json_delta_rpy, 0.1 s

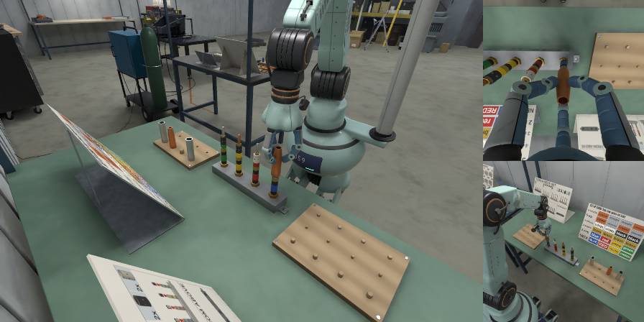R 401 106 164, 0 0 -100, 49 87 0, 19, tips 0 -18 146, 15 8 146, -16 8 146. Base. Camera 833 404 496, -59 -58 -56, -71 70 2

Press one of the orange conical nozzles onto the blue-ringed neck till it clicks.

{"arm": {"grip": 0.03}}
